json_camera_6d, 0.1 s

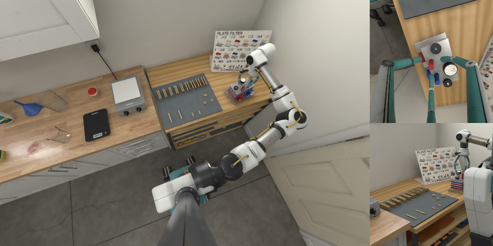R 422 -263 999, 1 36 93, 38 -86 33, 58, tips 0 -36 199, 31 18 200, -30 18 199. Base. Camera 980, -1 -36 -93
{"arm": {"position": [0.422, -0.263, 0.999], "rotation": [-0.923, -0.357, 0.144, 0.385, -0.863, 0.327], "gripper": 0.058, "thumb": [0.000, -0.036, 0.199], "index": [0.031, 0.018, 0.200], "middle": [-0.030, 0.018, 0.199]}, "base": [0.000, 0.000, 0.000]}

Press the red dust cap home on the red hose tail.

{"arm": {"position": [0.422, -0.266, 0.991], "rotation": [-0.923, -0.357, 0.144, 0.385, -0.863, 0.327], "gripper": 0.059, "thumb": [0.000, -0.037, 0.199], "index": [0.031, 0.018, 0.199], "middle": [-0.031, 0.018, 0.199]}, "base": [0.000, 0.000, 0.000]}
